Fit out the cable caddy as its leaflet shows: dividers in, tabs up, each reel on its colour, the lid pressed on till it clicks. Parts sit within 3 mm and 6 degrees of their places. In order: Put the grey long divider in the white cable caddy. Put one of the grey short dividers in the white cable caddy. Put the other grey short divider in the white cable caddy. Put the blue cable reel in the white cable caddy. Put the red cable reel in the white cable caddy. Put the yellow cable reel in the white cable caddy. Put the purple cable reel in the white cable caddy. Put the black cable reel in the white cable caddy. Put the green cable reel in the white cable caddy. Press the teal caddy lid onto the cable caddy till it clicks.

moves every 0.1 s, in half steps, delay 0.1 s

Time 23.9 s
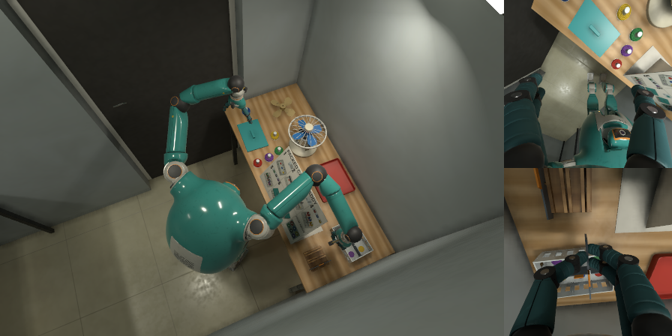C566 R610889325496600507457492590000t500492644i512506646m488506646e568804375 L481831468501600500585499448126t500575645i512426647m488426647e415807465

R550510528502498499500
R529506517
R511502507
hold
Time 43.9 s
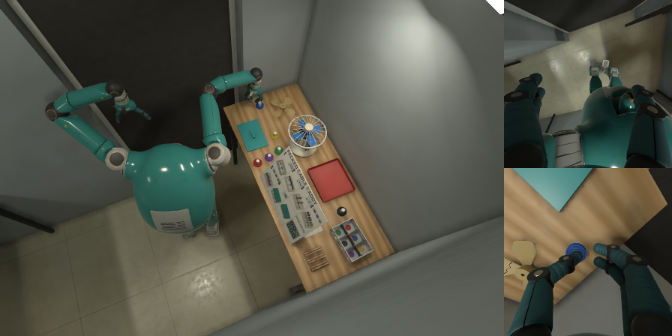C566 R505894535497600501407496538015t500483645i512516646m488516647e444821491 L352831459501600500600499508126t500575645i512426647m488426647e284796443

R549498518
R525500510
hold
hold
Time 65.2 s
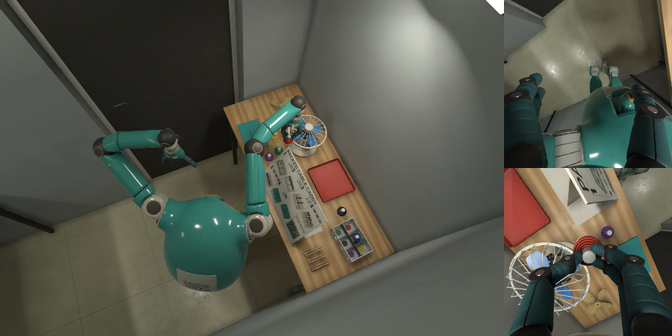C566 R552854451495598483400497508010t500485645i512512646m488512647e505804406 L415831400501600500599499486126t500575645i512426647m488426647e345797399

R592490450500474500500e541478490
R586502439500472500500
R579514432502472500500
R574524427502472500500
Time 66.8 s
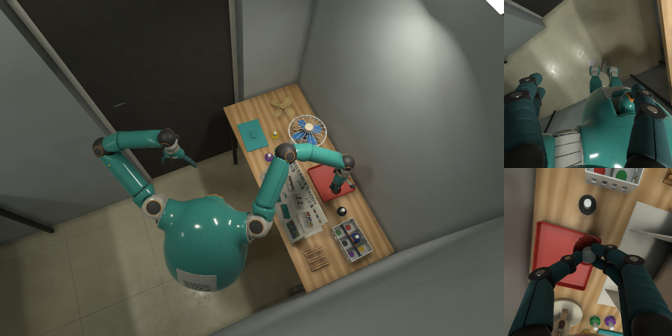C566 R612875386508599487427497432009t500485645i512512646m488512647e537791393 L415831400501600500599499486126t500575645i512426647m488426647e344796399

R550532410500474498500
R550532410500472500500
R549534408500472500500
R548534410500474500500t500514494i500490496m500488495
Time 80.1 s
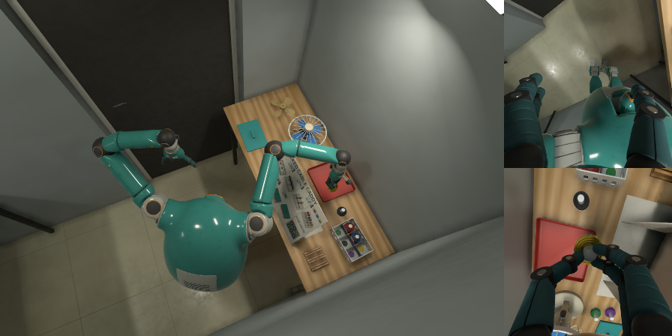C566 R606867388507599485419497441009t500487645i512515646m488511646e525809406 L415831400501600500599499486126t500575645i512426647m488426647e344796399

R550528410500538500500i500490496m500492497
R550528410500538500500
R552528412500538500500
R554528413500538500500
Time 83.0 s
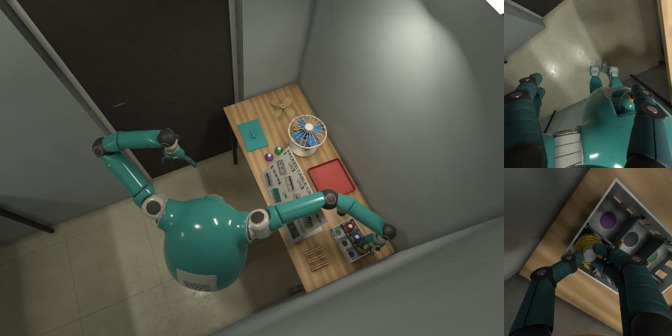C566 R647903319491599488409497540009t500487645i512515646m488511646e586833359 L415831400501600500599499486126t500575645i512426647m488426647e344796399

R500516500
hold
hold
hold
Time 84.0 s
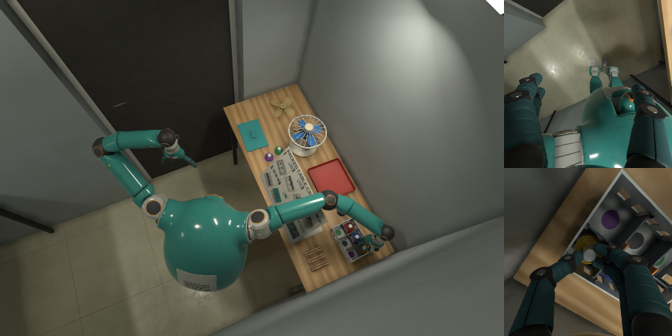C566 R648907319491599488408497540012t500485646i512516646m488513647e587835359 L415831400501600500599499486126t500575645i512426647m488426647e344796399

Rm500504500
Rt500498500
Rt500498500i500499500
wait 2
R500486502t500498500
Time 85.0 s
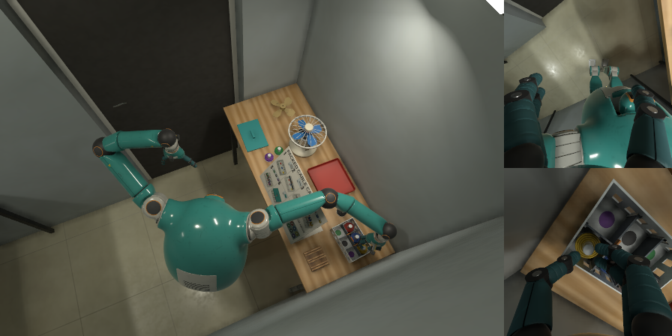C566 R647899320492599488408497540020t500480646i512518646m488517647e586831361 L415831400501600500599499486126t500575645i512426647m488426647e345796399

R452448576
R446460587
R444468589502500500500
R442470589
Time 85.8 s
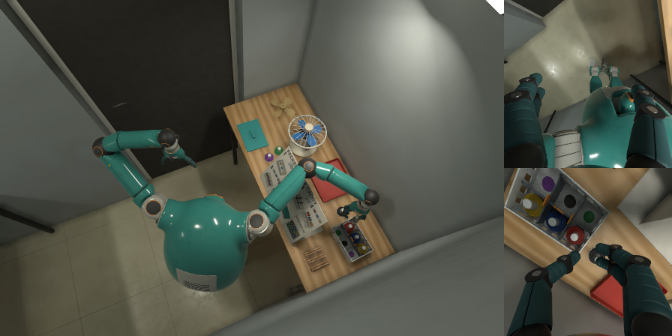C566 R625880355493599491408497540021t500480646i512519646m488519647e561819392 L415831400501600500599499486126t500575645i512426647m488426647e345796399

R443476591502500500500
R442476591
R442476591502498502500
R443476591502498502500
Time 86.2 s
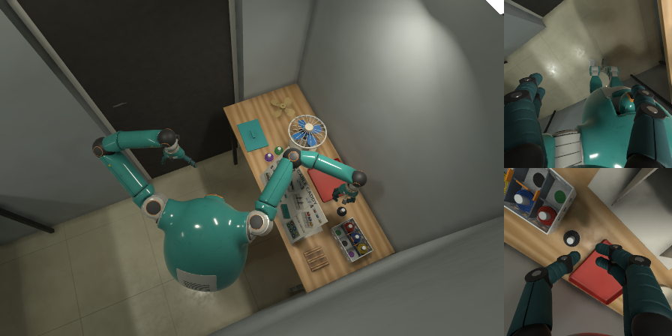C566 R612875375494599492408498540021t500480646i512519646m488519647e544817402 L415831400501600500599499486126t500575645i512426647m488426647e345796399

R444474589502500500500
R444474591502500500500
R444474591
R444474591504500499500
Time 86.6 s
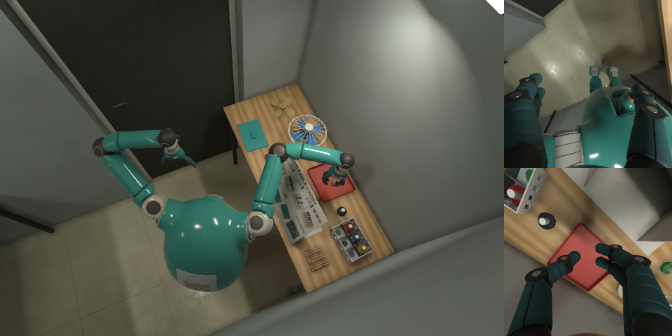C566 R600869395494600493408497539021t500480646i512519646m488519647e529815407 L415831400501600500599499486126t500575645i512426647m488426647e345796399

R444472591
R442472589
R440474590502498502500e456488500
R438478588
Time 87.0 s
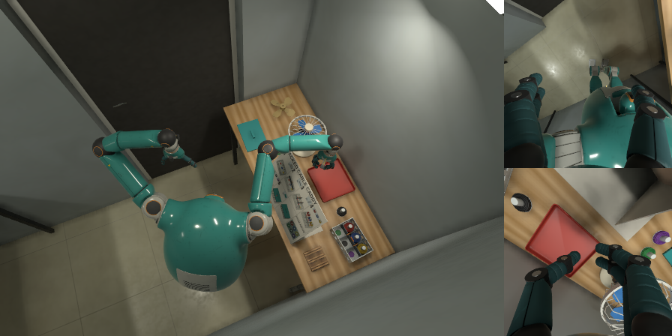C566 R588863415495600494408498539021t500480646i512519646m488519647e517814409 L415831400501600500599499486126t500575645i512426647m488426647e345796399

R435482584504500499500
R429488583
R424500576
R419512568502500500500
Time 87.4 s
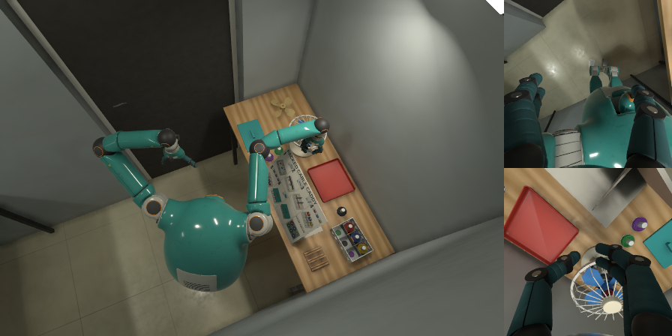C566 R573859434495600496408497539021t500480646i512519646m488519647e508813409 L415831400501600500599499486126t500575645i512426647m488426647e345797399

R412524559504498499500
R410538547
R412552533504500499500
R414564521e428530488
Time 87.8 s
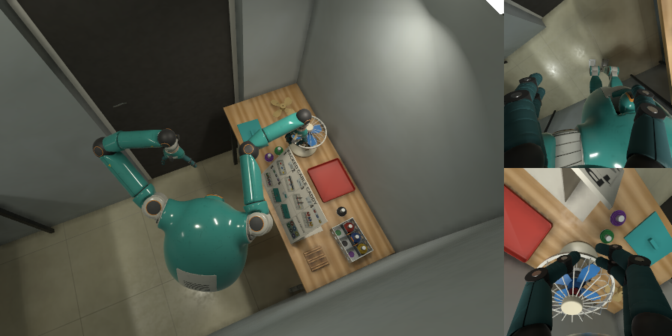C566 R555864448496600498408497538021t500480646i512519646m488519647e495818409 L415831400501600500599499486126t500575645i512426647m488426647e345797399

R419570512502500500500
R426576505
R433586498502500500500
R447580494504498499500
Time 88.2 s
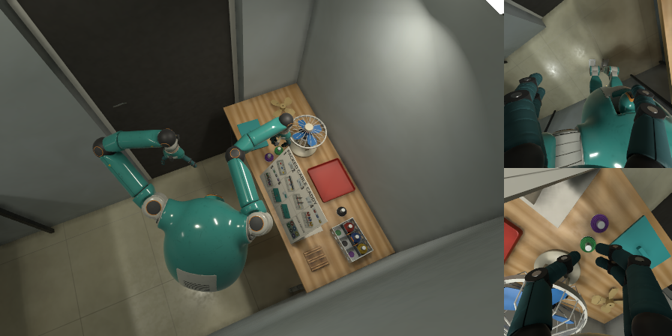C566 R537879451497600500408497538021t500480646i512519646m488519647e479826406 L415831400501600500599499486126t500575645i512426647m488426647e345797399

R464562491
R481538493
R492518497
hold
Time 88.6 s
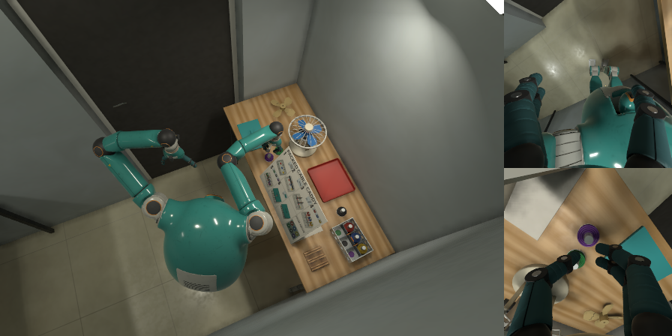C566 R528893450497600501407497537021t500480646i512519646m488519647e471834403 L415831400501600500599499486126t500575645i512426647m488426647e345797399

hold
hold
hold
R499520496t500498500i500502500m500502500
R499540492
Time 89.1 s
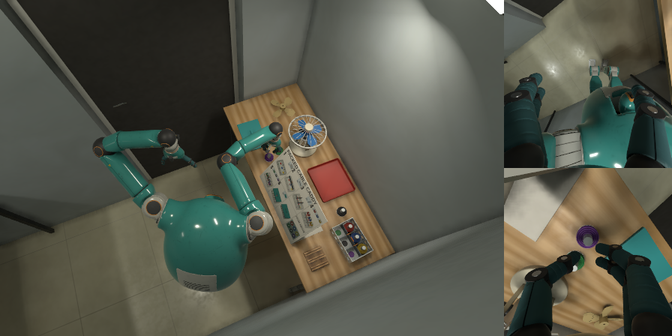C566 R528894450497600501407497537022t500480646i512519646m488519647e471834403 L415831400501600500599499486126t500575645i512426647m488426647e345797399

R499550492
R499548496
R500540498
R500530498
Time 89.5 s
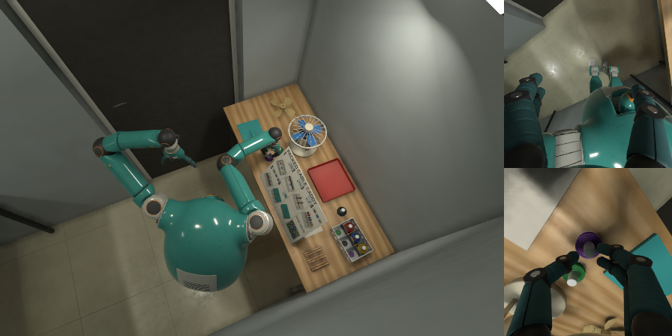C566 R528905448497600501407497537025t500478646i512521647m488521647e470839402 L415831400501600500599499486126t500575645i512426647m488426647e345797399

R500516500
hold
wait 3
Rt500505500i500495500m500494500
hold
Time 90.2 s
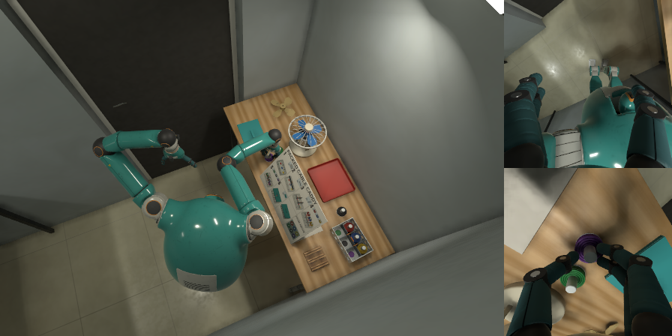C566 R528908448497600501407497537025t500478646i512521647m488521647e470842402 L415831400501600500599499486126t500575645i512426647m488426647e345797399

Rt500505500i500495500
Rt500505500i500495500m500494500
Rt500503500i500498500m500498500
Rt500506498i500496499m500495498
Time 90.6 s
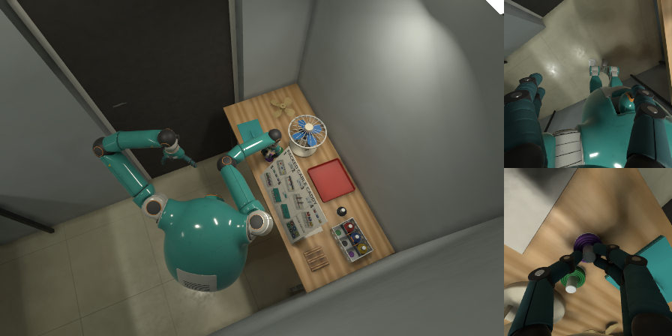C566 R528907448497600501407497537013t500484646i512515647m488515647e470842402 L415831400501600500599499486126t500575645i512426647m488426647e345797399

Rt500511495i500492497m500491496
Rt500514494i500490496m500489495
R500486500t500512494
R500460500t500513495i500490496m500489496e498474498
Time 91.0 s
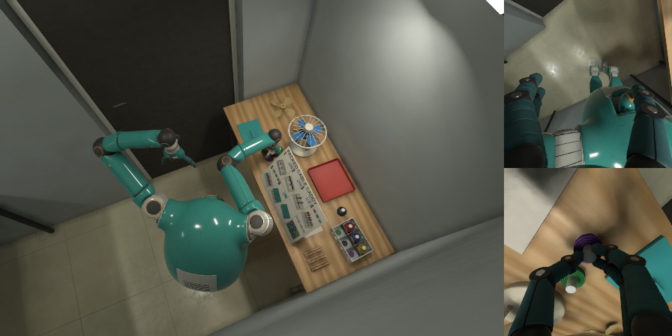C566 R528907448497600501407497537010t500486645i512513646m488513646e470842402 L415831400501600500599499486126t500575645i512426647m488426647e345797399

R502430502500504500500t500512495e500458500
R507406505500512500500
R516396510500516500500
R527394516500518500500
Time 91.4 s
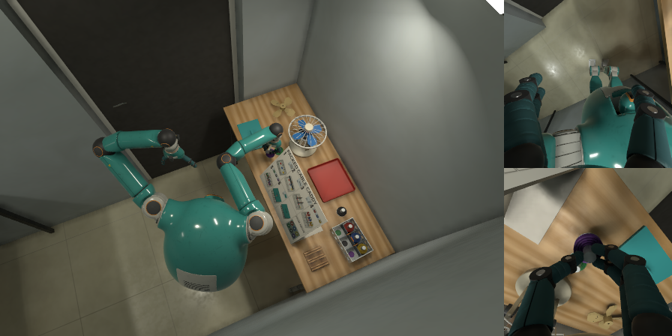C566 R529891449497600502410497542009t500486645i512513646m488513646e471834402 L415831400501600500599499486126t500575645i512426647m488426647e345797399

R537398519500520500500
R545402518500520500500
R554406512498520500500
R563410505500520500500
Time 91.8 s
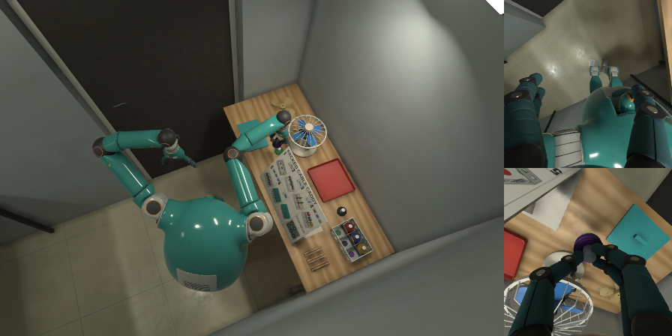C566 R537868453498600502417497556009t500486645i512513646m488513646e479823405 L415831400501600500599499486126t500575645i512426647m488426647e345797399

R572422492500520502500
R581436476500520502500e563452501
R584456455500520500500e552454496
R584476437500520500500e539460492
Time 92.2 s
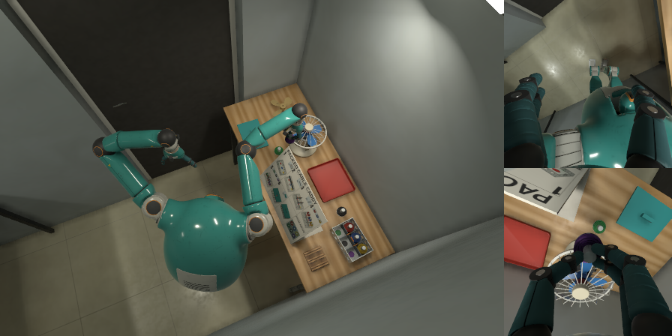C566 R554852449497600502427497568009t500486645i512513646m488513646e494812407 L415831400501600500599499486126t500575645i512426647m488426647e345797399

R578496426500520498500e530476496
R573510421500520498500
R569516415500522500500i500491497
R564524414500522500500
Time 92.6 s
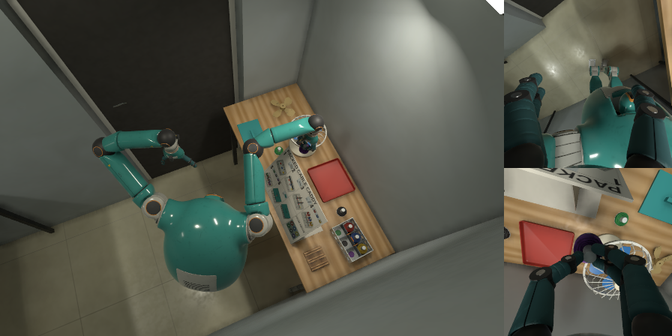C566 R571852433498600503438496578009t500486645i512513646m488513646e501806406 L415831400501600500599499486126t500575645i512426647m488426647e344796399

R562526414500520498500
R560528410500520498500
R556528411500522500500
R556528409498522500500m500490496e550500499
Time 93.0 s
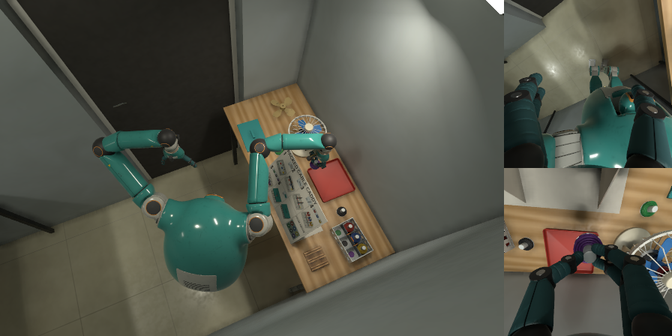C566 R584858413498600504451496587009t500486645i512513646m488513646e509807407 L415831400501600500599499486126t500575645i512426647m488426647e344796399

R553528407498522498500e550500497
R551528406500522498500e556500494
R551528406500522500500
R549528406498522500500
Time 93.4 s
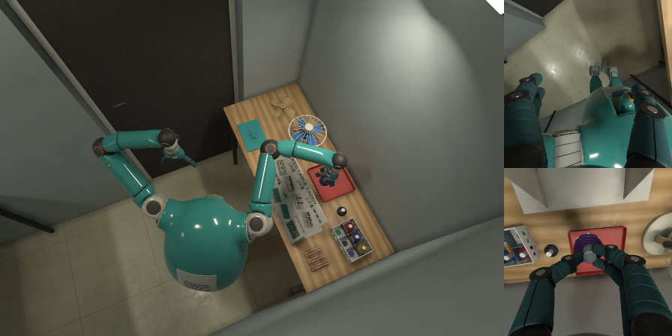C566 R595865392499600504467496594009t500486645i512513646m488513646e521807406 L415831400501600500599499486126t500575645i512426647m488426647e344796399

R549526404498522498500
R549526404500522498500
R547528404500522500500
R547528404500522500500
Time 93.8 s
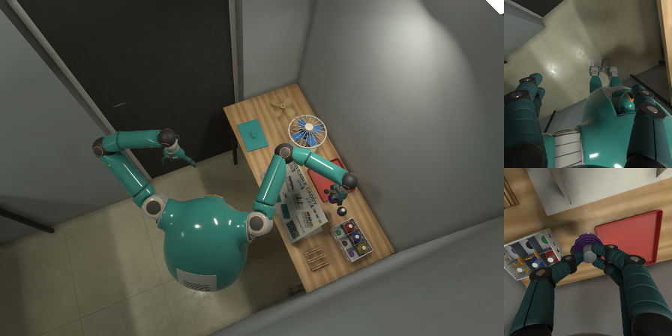C566 R606871371499600504483496599009t500486645i512513646m488513646e537809403 L415831400501600500599499486126t500575645i512426647m488426647e344796399

R547528404500522500500
R545528405498522498500e577510457
R545530405498524498500e574508451
R545530405500524500500m500489496e575514445
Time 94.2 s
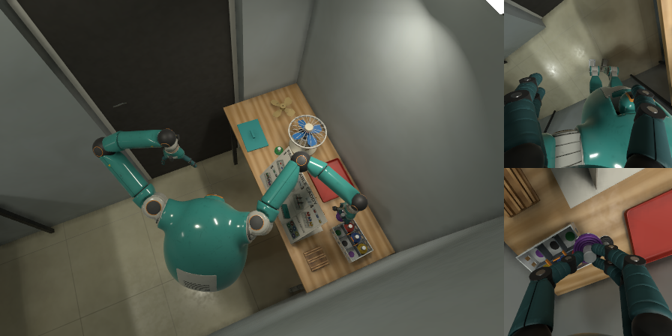C566 R616877350500600503500497600009t500486645i512513646m488513646e554811394 L415831400501600500599499486126t500575645i512426647m488426647e344796399

R542530403500522500500t500511495m500490496e572520441
R542530401500522498500t500512495m500489496e567518436
R542530403500524498500e563518430
R541530403500524498500t500514494i500489495m500488495e561520422
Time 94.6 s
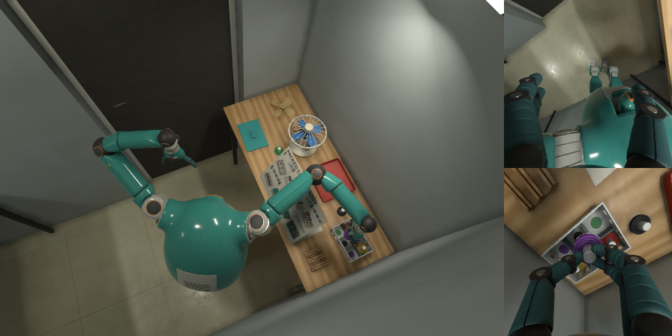C566 R625884328500600504518496598009t500486645i512513646m488513646e570815381 L415832400501600500599499486126t500575645i512426647m488426647e344797399

R534526416500520500500t500512495i500490496m500489496e548512428
R525520436500516500500t500514494i500489495m500488495
R516512459500510498500t500512495i500491496m500489496
Rt500511496i500492497m500490497
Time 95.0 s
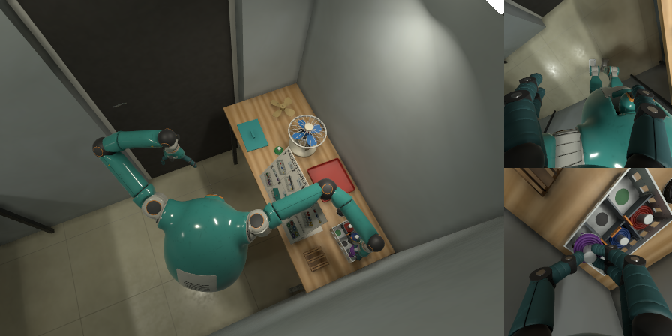C566 R632889312500600504532496595009t500486645i512513646m488513646e581818365 L415831399501600500599499486126t500575645i512426647m488426647e344797399

R502500498
Rt500512495m500490496
hold
Rt500511495m500491496
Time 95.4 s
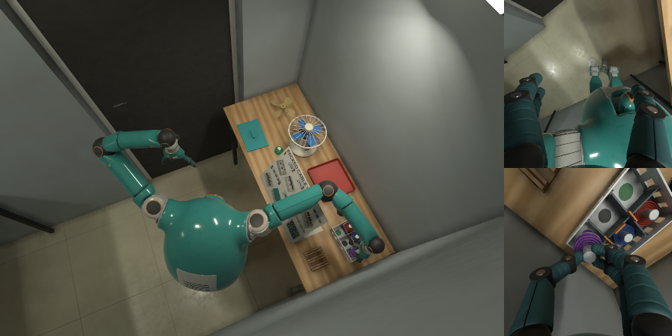C566 R632890311501600504532496595009t500486645i512513646m488513647e582818363 L415831400501600500599499486126t500575645i512426647m488426647e345797399

hold
Rt500510496
hold
R498510500
R498526502
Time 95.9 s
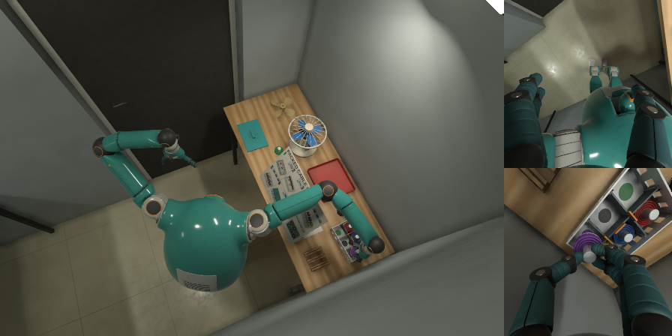C566 R632890311501600503532496595010t500486645i512513646m488513646e582818363 L415831400501600500599499486126t500575645i512426647m488426647e345797399

R500534502
R500534500
R500530500
R500530500
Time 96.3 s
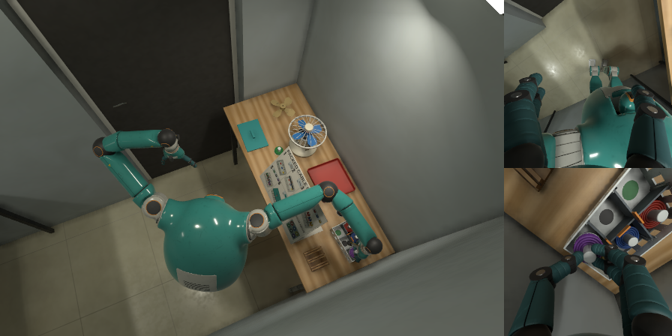C566 R632896311501600504532496595010t500486645i512513646m488513646e583820363 L415831400501600500599499486126t500575645i512426647m488426647e345797399

R500530500
R500532500
R500530500
R500528500
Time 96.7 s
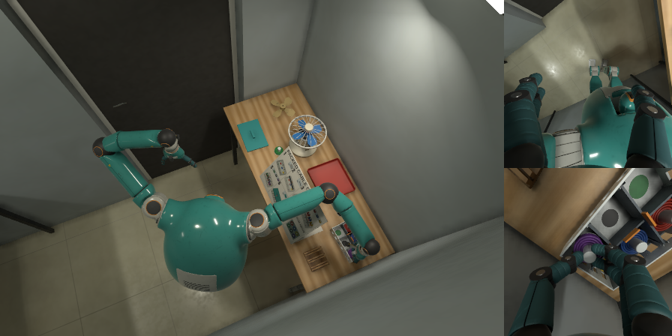C566 R632903311501600504532496595010t500486645i512513646m488513646e583821362 L415831400501600500599499486126t500575645i512426647m488426647e345797399

R500520500
hold
R500502500
hold
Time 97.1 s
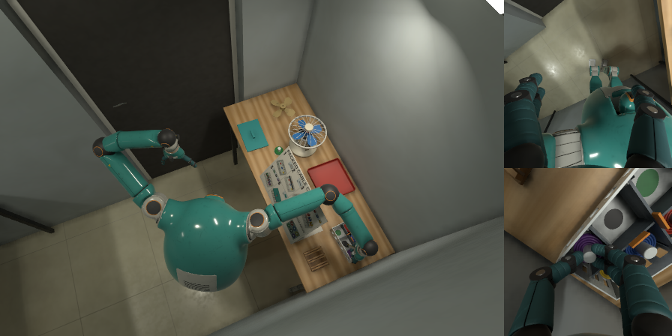C566 R632907311501600504532496595010t500486645i512513646m488513646e584823361 L415831400501600500599499486126t500575645i512426647m488426647e345797399

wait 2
Rt500506498i500496499m500495499
Rt500499500i500499500m500499500
Rt500498500i500502500m500501500
Rt500497500i500503500m500503500
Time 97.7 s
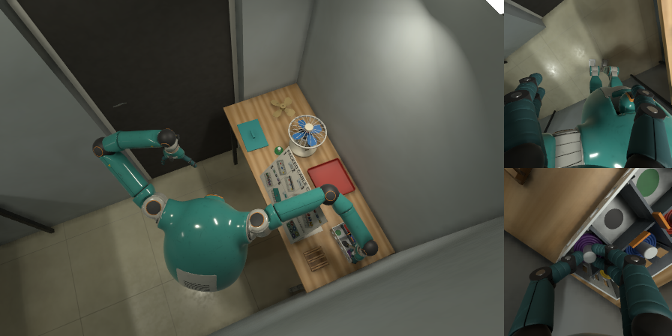C566 R632907311501600504532496595011t500485645i512513646m488513647e584823361 L415831400501600500599499486126t500575645i512426647m488426647e345797399

Rt500497500i500504500m500504500
hold
Rt500498500i500503500
Rt500498500i500504500
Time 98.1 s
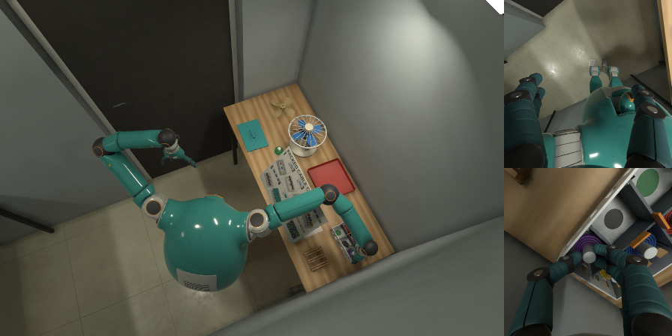C566 R632907311501600504532496595016t500483645i512515646m488517647e584823361 L415831400501600500599499486126t500575645i512426647m488426647e345797399

R500488500
R500464500t500497500
R498446516500498500500t500499500
R494442543500496500500m500501499
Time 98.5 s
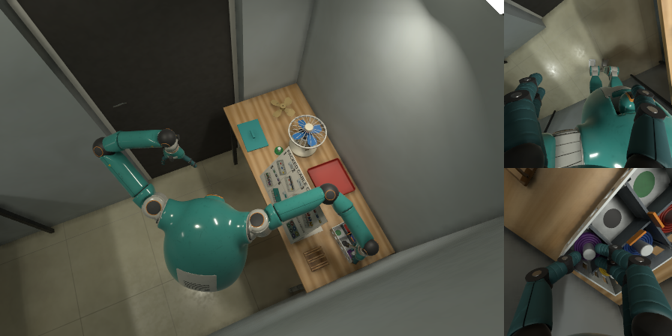C566 R632904311501600503532496595020t500481645i512518646m488518647e584822362 L415831400501600500599499486126t500575645i512426647m488426647e345797399

R492454570500492500500i500500501m500501500
R489474593500490500500m500501500
R488488601500490502500
R489492605500490502500
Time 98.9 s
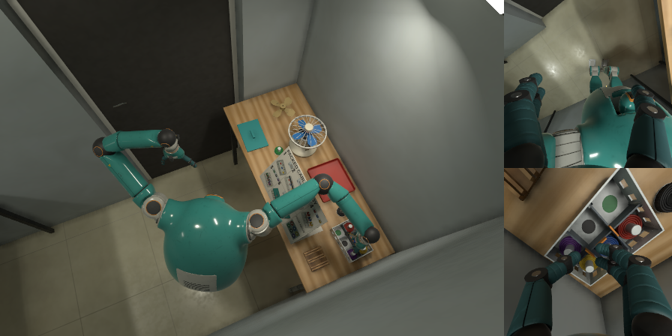C566 R631894325502600503527496596021t500480645i512519647m488518647e577818373 L415831400501600500599499486126t500575645i512426647m488426647e345797399

R487494605500490500500
R487496605500490500500
R487500605500490502500
R489504603500490502500
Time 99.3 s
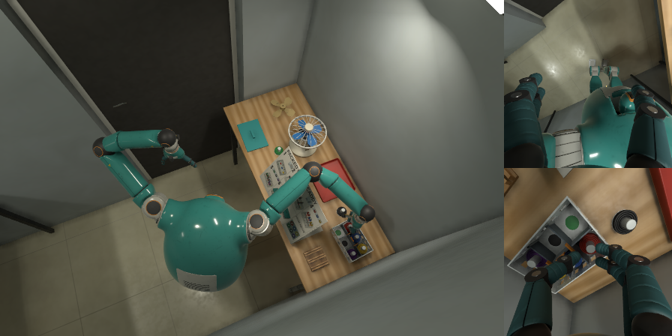C566 R628892348501600503519497598021t500480645i512519647m488518647e566818387 L415831400501600500599499486126t500575645i512426647m488426647e345797399

R489504593500490500500
R492504570
R496504541502496500500
R498502516
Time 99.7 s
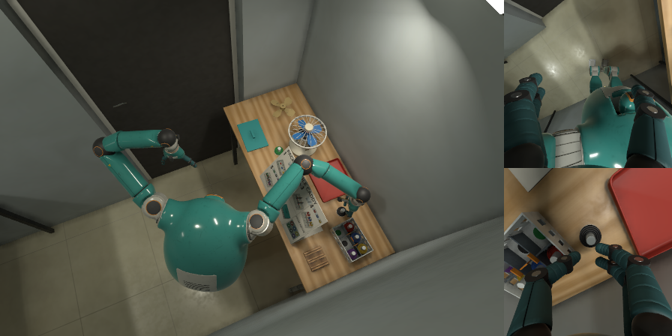C566 R626893368501600503513497599021t500481645i512519647m488518647e558819394 L415831400501600500599499486126t500575645i512426647m488426647e345797399

hold
hold
hold
hold
R499520494t500497501i500502500m500503500
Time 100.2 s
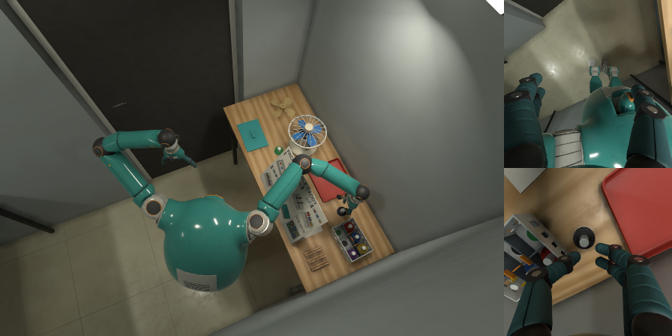C566 R626893370501600504512496599021t500481645i512519647m488518647e557819395 L415831400501600500599499486126t500575645i512426647m488426647e345797399

R498542488
R498552486t500498500m500502500
R499552490
R499544496
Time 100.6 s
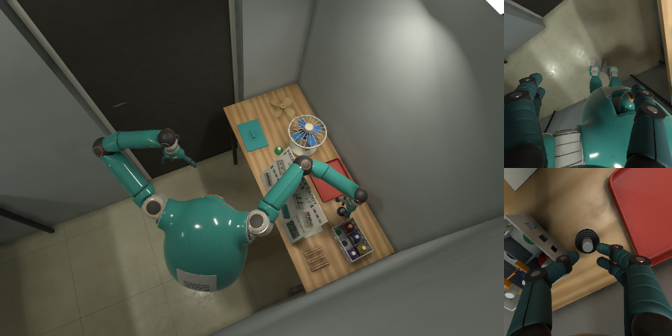C566 R625901368500600504512496599025t500478646i512520647m488521647e559823395 L415831400501600500599499486126t500575645i512426647m488426647e345797399

R500532498
R500516500
hold
hold
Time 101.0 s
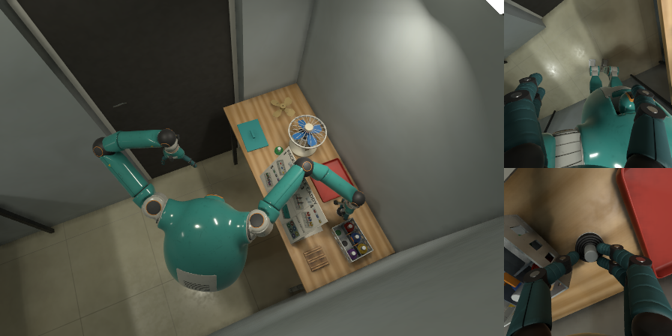C566 R625908367501600504512496599025t500478645i512521647m488521647e560827395 L415831400501600500599499486126t500575645i512426647m488426647e345797399

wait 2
Rt500504500i500494500m500495500
hold
Rt500504500i500494500m500495500
Rt500504500i500494500m500495500
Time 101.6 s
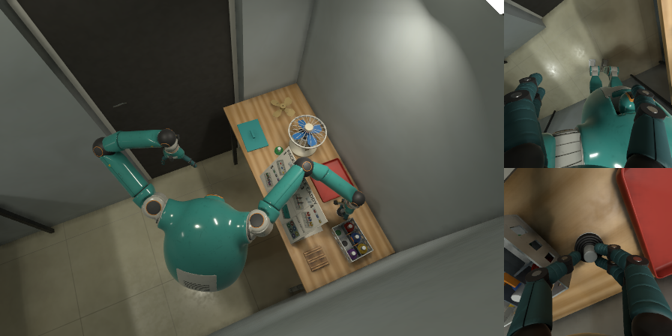C566 R625908367501600504512496599018t500481645i512516647m488517647e560827395 L415831400501600500599499486126t500575645i512426647m488426647e345797399

Rt500504500m500495500
Rt500504501
Rt500504498i500496498m500497498
Rt500511495i500490496m500491496
R500488500t500516492i500487494m500487494
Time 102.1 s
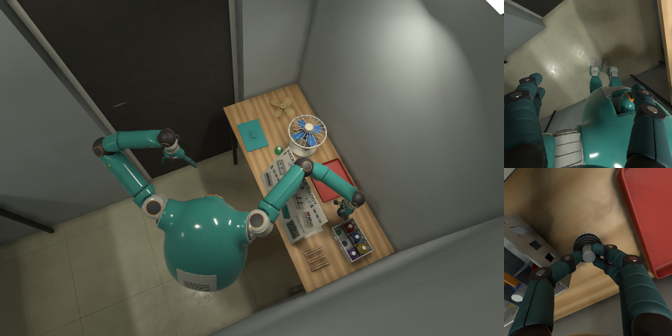C566 R625908367501600504512496599012t500484646i512513647m488514647e560827395 L415831400501600500599499486126t500575645i512426647m488426647e345797399

R500464500t500514493i500489495m500489495
R501440490500498500500t500514493i500488495m500488495
R500424472500496500500t500515493i500488495e500452488
R500426445500494500500t500517492i500487494m500487494
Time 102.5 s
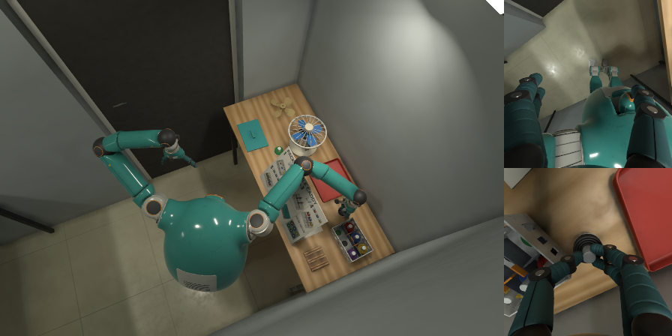C566 R625900367501600504511496599009t500486644i512511646m488513646e559823394 L415831400501600500599499486126t500575645i512426647m488426647e345797399

R501442423500492500500i500486494m500486494
R501462407500490500500t500518492i500485494m500485494
R501482399500490500500
R503498398498492500500
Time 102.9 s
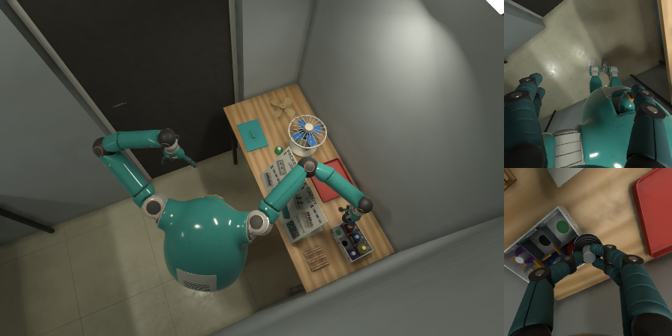C566 R625887351501600504506496600009t500486644i512511646m488513646e563814388 L415831400501600500599499486126t500575645i512426647m488426647e345797399

R503508398498492500500
R501512411498492500500
R500512433500494500500
R500510462500496500500t500517492i500487494m500487494
